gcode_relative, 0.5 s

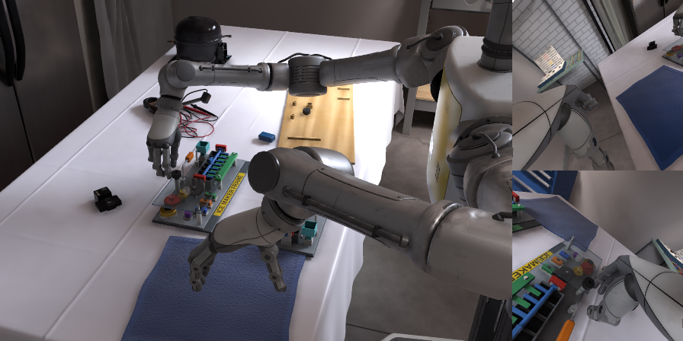R 744 -207 73, 0 1 -100, 15 99 1, 32, tips 15 28 134, 26 78 136, 7 74 136, -11 44 71. L 454 359 256, 0 0 -100, -100 0 0, 104, tips 9 10 133, 25 -112 135, 6 -113 135, -11 -113 131. Base. Camera 327 1006 875, 13 -83 -54, -99 -15 -1

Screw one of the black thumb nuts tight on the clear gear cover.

T1 G91 G1 X-5.1 Y43.5 Z-0.5 A-0.4 B0.1 C0.0 S29.5
T1 M100 (index) 0.5 -0.5 0.2
T2 G91 G1 X0.1 Y0.7 Z-0.3
